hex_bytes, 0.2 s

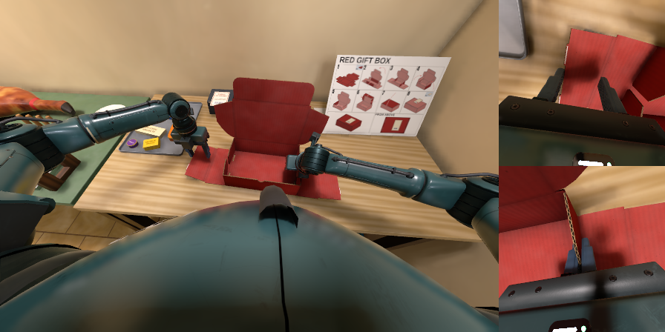R 181 515 367, 6 85 52, 99 0 -12, 2. L -190 492 408, 8 100 -1, 99 -8 -15, 58. Base. Head 7 55. Camera 533, 0 81 58, 100 0 0

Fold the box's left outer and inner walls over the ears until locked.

800800800800800800FFF7FE8607808008008007D1800800800800800
